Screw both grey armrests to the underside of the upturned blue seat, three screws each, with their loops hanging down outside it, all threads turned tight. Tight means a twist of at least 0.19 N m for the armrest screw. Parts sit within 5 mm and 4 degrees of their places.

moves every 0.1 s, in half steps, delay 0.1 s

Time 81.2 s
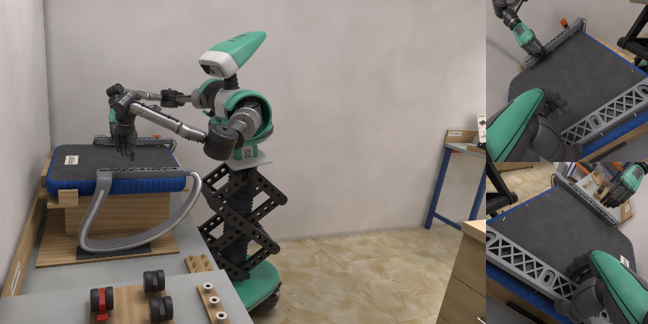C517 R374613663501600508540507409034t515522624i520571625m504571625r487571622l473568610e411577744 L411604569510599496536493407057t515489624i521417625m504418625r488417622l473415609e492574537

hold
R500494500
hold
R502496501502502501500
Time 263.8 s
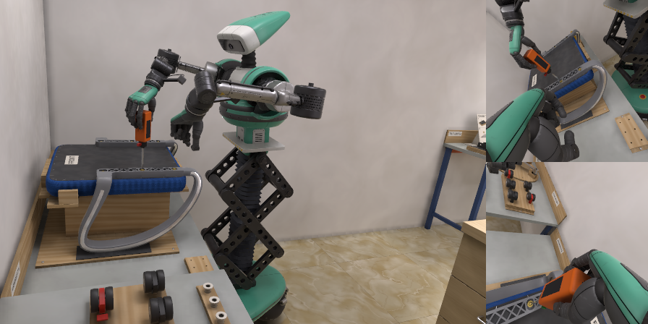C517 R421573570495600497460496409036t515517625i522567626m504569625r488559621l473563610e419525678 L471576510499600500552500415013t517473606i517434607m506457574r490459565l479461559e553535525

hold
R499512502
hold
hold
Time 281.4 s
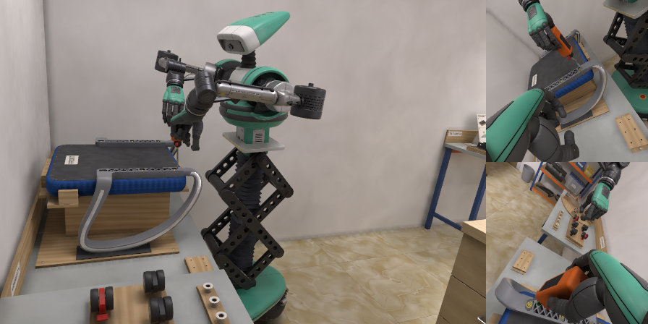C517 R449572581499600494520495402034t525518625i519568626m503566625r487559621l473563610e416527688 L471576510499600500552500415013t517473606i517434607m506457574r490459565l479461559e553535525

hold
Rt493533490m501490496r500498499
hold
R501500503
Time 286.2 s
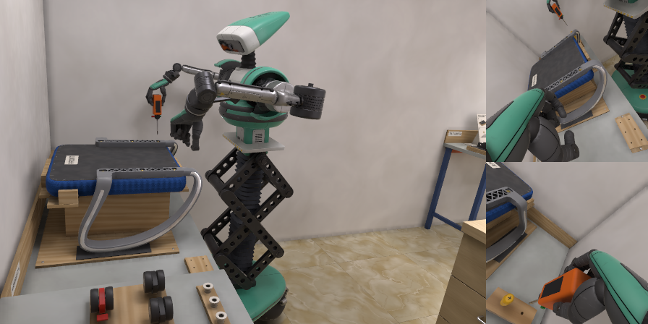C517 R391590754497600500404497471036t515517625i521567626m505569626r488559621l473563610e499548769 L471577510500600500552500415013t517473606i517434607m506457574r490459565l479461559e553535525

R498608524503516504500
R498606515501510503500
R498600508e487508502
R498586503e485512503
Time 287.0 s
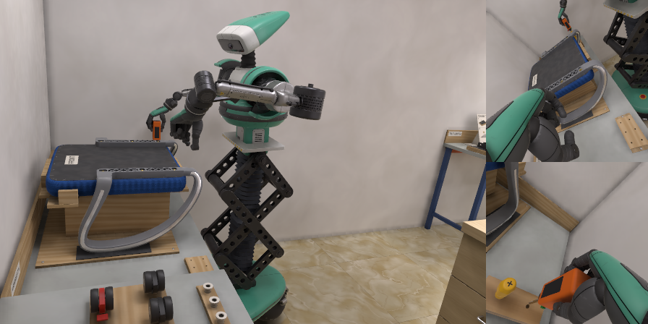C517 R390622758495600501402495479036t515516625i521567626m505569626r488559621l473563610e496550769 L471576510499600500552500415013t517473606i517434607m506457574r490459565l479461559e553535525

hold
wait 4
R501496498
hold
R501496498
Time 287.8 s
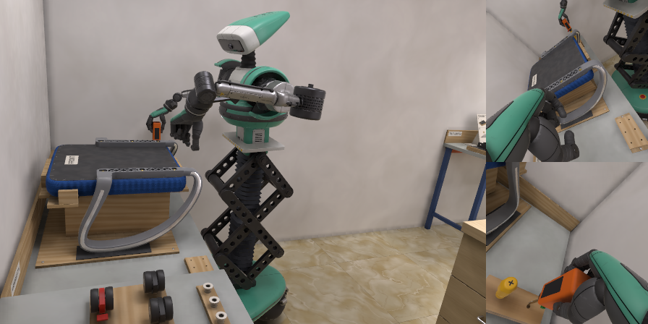C517 R390623758495600501402495479036t515516625i521567626m505569626r488559621l473563610e496550769 L471576510500600500552500415013t517473606i517434607m506457574r490459565l479461559e553535525

Rt504535490i499481494m499486494r500499500
hold
hold
R502500501503500499500t502535490r500501500
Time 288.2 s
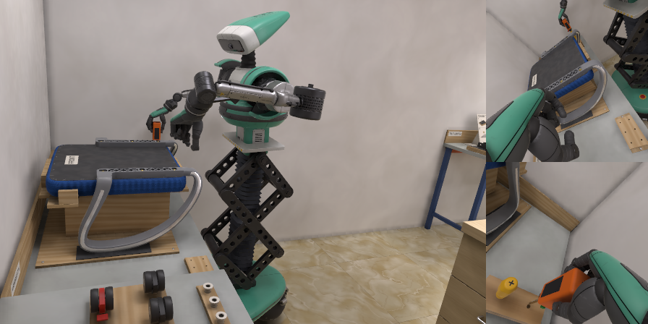C517 R390623758495600501402495479036t517516625i521567626m504568625r488558621l473563610e496550769 L471576510500600500552500415013t517473606i517434607m506457574r490459565l479461559e553535525

R502504501504500500500
R504510500506498501500
R504516500505498503500t501535490m501487495r500499500
R502524501
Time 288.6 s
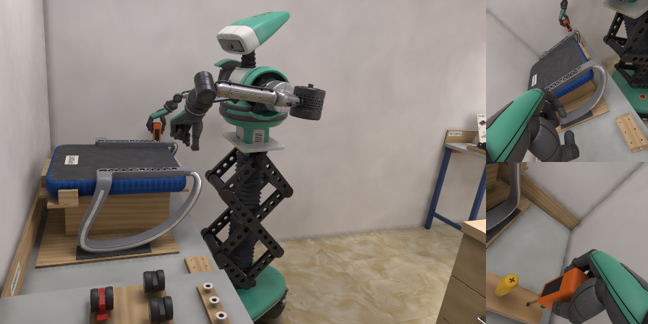C517 R391625758494600504403495478036t517516625i521567626m504568625r488559621l473563610e496549769 L471576510500600500552500415013t517473606i517434607m506457574r490459565l479461559e553535525

R502530501502500501500
R502540501r500501500
R502548501e479510500
R506562501m500490497r500500499
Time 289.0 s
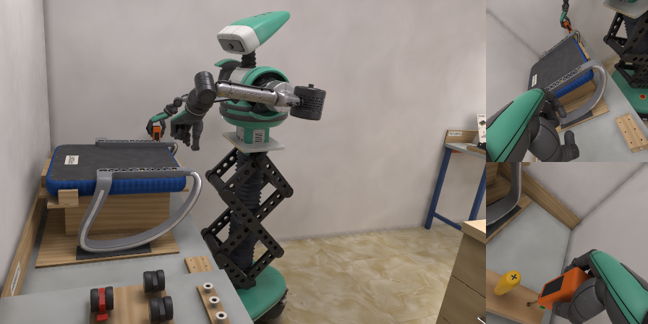C517 R390630758491600505403493478036t513517624i521567626m504569625r488560621l473563610e493550769 L471577510499600500552501415013t517473606i517434607m506457574r490459565l479461559e553535525

R509578505t505535490r500497499
R510584510
R494532506t503535490r500499500e481498501
R502508501t501536490e487486502
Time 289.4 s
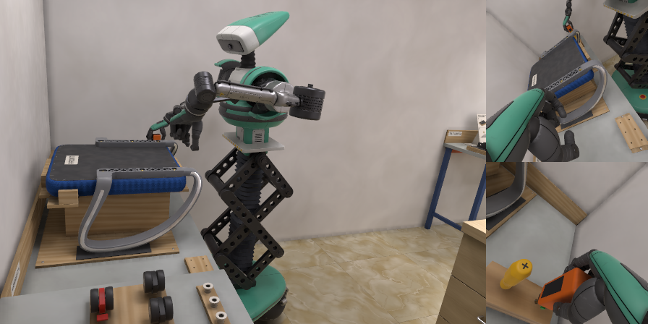C517 R390642759494600504403495478037t515517624i521567626m504569626r487558621l473563610e489551769 L470576511500600500552500415013t517473606i517434607m506457574r490459565l479461559e553536525

Rt500535490r500501501e487486502
R501502498
hold
hold
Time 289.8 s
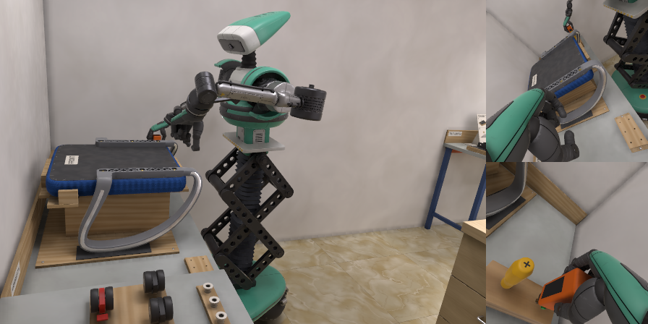C517 R391642758493600505403494478037t513517624i521567626m504570626r487559622l473563610e487549770 L471577510499600500552500415013t517473606i517434607m506457574r490459565l479461559e553535525

Rt501535489r500501500
R500498500
R500500500t500520496i499489497m500493498
Rt501502500i500499500m500499500r500499500
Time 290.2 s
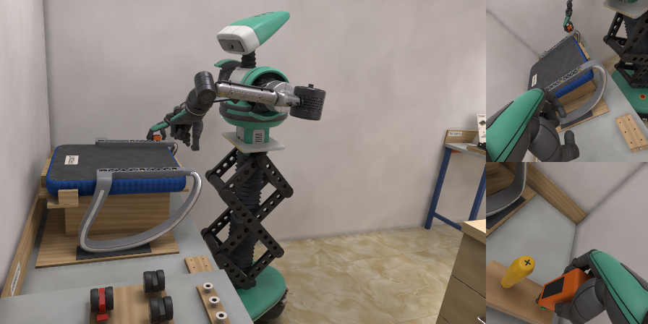C517 R391642758493600505403494478037t512517624i521567626m504570626r487560622l473563610e487549770 L471576510499600500552500415013t517473606i517434607m506457574r490459565l479461559e553535525

Rt501499500i500501500m500501500r500501500l500501500
Rt501499500i500502500m500502500l500502500
Rt500499500i500502500m500502500r500503500l500503500
Rt500499500i500503500m500503500r500504500l500504500
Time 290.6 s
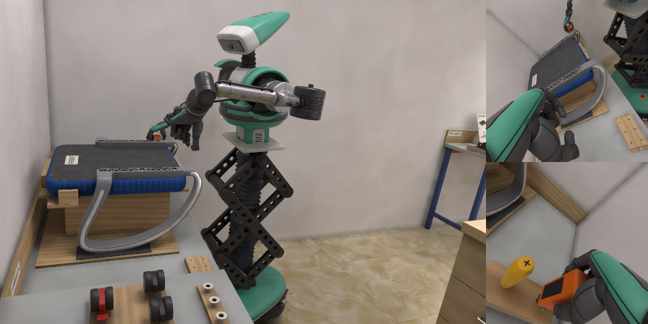C517 R391643758493600505403494478042t513513624i521569626m504572626r487561621l473565610e487549770 L471576510499600500552500415013t517473606i517434607m506457574r490459565l479461559e553535525

Rt501496500i500509500m500507500r500512500l500510500
Rt502492499i500514499m500511499r500520500l499517500
Rt502491499i500515499m500513499r500523500l500519500
Rt501496500i500510500
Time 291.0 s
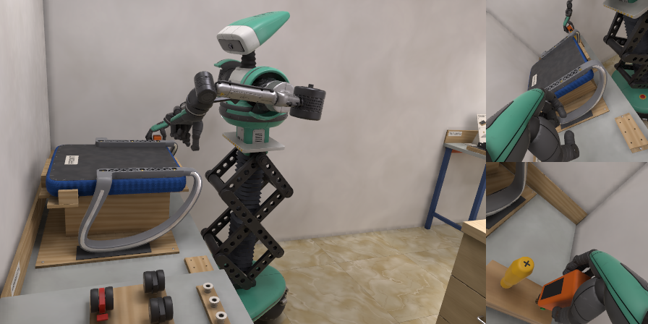C517 R391642758493600505403495478061t514506624i521582625m504583625r487580622l472583610e487549770 L471576510499600500552500415013t517473606i517434607m506457574r490459565l479461559e553535525

hold
Rl500503499
R500494500
R500484500
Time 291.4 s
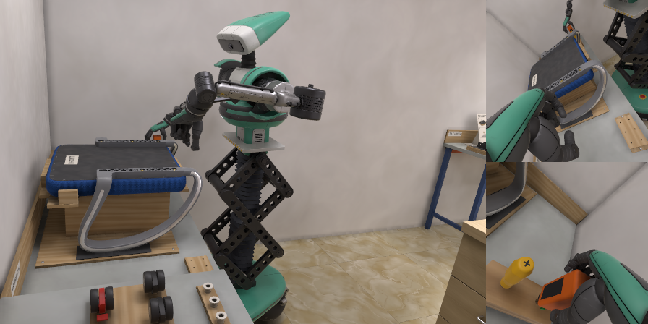C517 R391642758493600505403495478067t514505624i521587626m504587625r487588621l473589609e487549770 L471576510499600500552500415013t517473606i517434607m506457574r490459565l479461559e553535525

R500468500
R500450500
R499430497
R500418496e541496500
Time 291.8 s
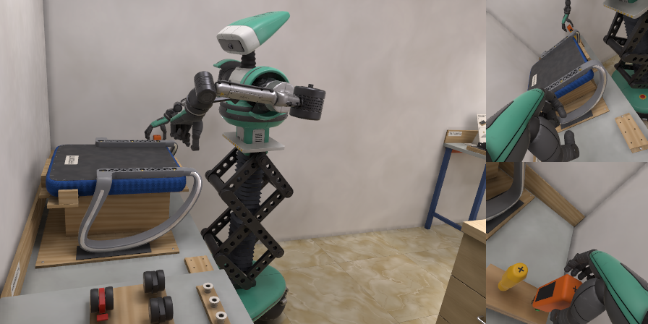C517 R391633758493600505403495478067t514506624i521587626m504587625r487588621l473589609e492547770 L471576510500600500552500415013t517473606i517434607m506457574r490459565l479461559e553535525

R502416492
R503422490
R503442490
R501464494
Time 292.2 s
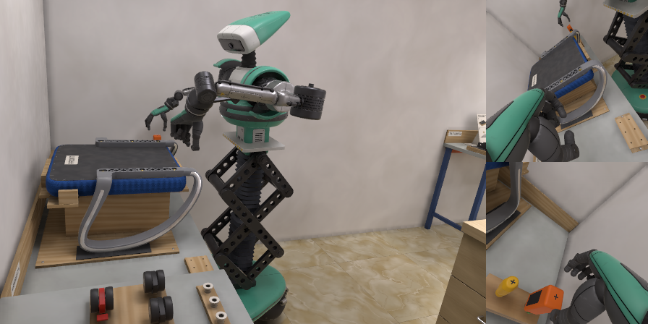C517 R392617756493600505403494478067t514506624i521587626m504587625r487588621l473589609e498546769 L471577510499600500552500415013t517473606i517434607m506457574r490459565l479461559e553535525

R500484496
hold
hold
hold
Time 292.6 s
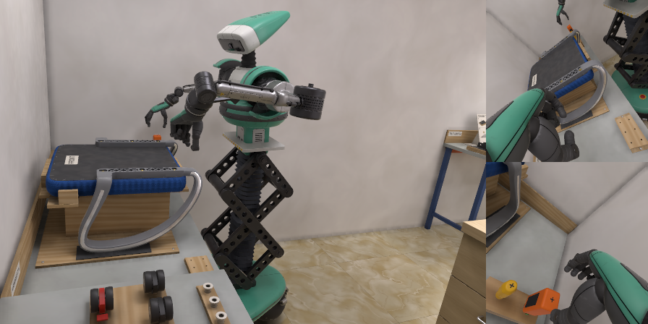C517 R392615756493600505403495478067t514506624i521587626m504587625r487588621l473589609e499545769 L471577510500600500552500415013t517473606i517434607m506457574r490459565l479461559e553535525

hold
hold
hold
hold
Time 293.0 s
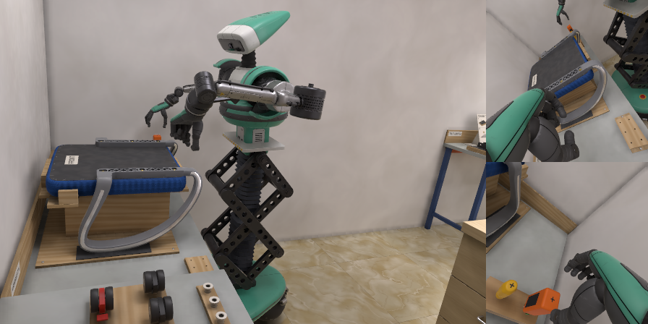C517 R392615756493600505403495478067t514506624i521587626m504587625r487588621l473589609e499545769 L471576510499600500552500415013t517473606i517434607m506457574r490459565l479461559e553535525

R500500500
hold
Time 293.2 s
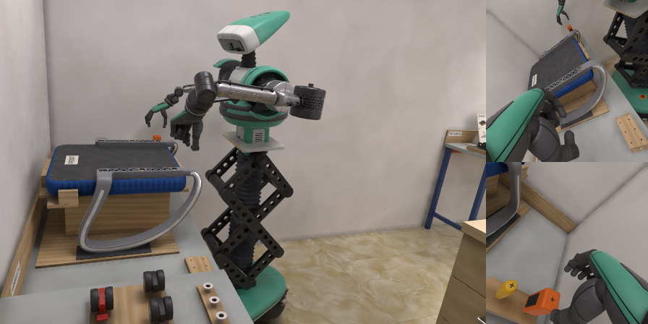C517 R392615756493600505403495478067t514506624i521587626m504587625r487588621l473589609e499545769 L471576510499600500552500415013t517473606i517434607m506457574r490459565l479461559e553535525

hold
hold
R500500500
done
